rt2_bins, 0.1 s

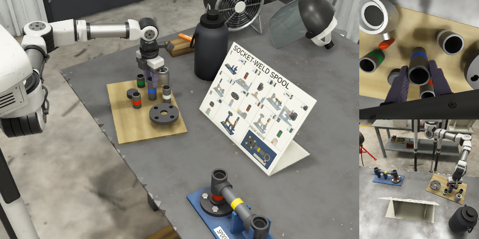R 775 167 94, 1 0 -100, 0 -100 0, 33. Base. Camera 13 -904 1045, 48 58 -66, 76 -65 -1

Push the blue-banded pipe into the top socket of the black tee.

0 127 127 136 128 128 128 254 128 128 128
